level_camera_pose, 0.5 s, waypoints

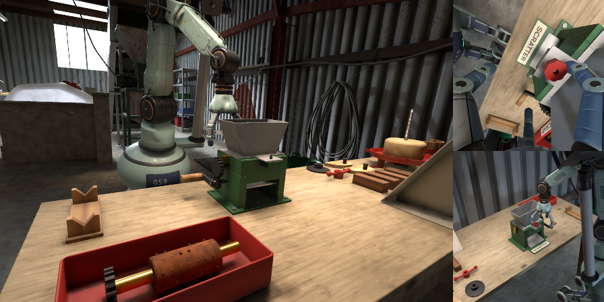R -8 139 787, 1 100 0, 49 -1 -87, 121, tips 0 -67 147, 62 35 146, -58 34 147. Base. Camera 314, 1 22 97, 100 -5 0
R498535447501600500549499413121t500500500i500500500m500500500 B500500500

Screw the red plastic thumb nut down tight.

R490535446501600500549499413115i492496501m499500500
